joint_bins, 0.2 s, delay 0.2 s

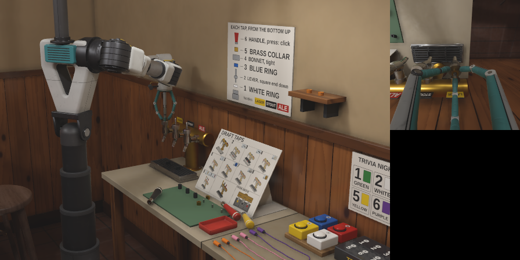R joints 72 7 -72 58 66 -93 19, 708 -28 260, 0 0 -100, 88 47 0, 28, tips 0 -20 200, 17 10 200, -17 10 200. Torso joints 529. Base. Camera -1595 -1310 882, 87 42 -25, 43 -90 0

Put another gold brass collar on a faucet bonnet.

126 145 132 162 131 117 145 43 128 127 128 128 128 128 127 128 128 128 128 128 128
